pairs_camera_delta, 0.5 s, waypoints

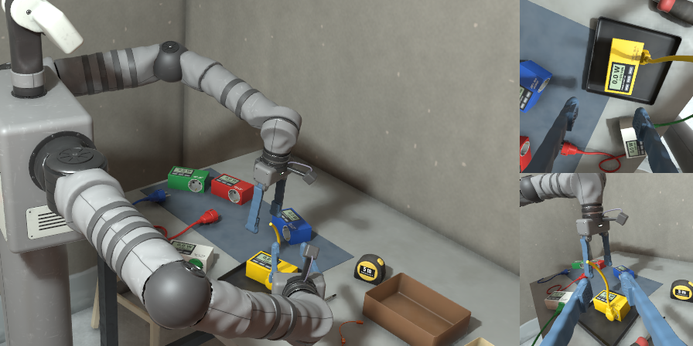R 64 166 1620, -8 -41 91, 100 2 9, 43. L 11 108 1851, -15 85 51, -59 34 -73, 82. Camera 1089, 6 -89 -46

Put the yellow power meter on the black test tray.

done
